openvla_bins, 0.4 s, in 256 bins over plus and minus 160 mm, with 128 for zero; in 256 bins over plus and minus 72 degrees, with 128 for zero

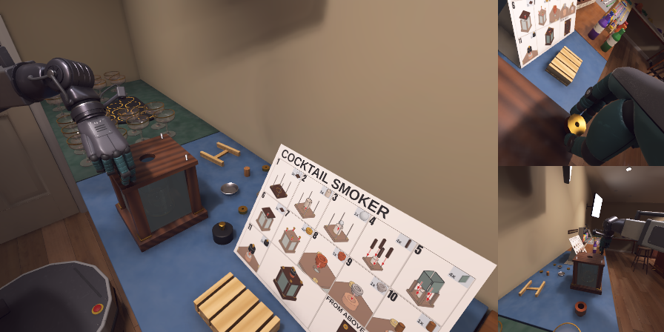R -276 21 643, 3 83 56, 66 40 -63, 20, tips 15 28 122, 24 63 123, 7 62 123, -8 29 64, -17 31 56. Base. Camera 1457, -2 -83 -56

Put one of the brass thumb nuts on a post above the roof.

128 130 130 128 128 128 14 129 131 126 128 127 128 127 127 127 128 128 128 128 128 128 128 128 128
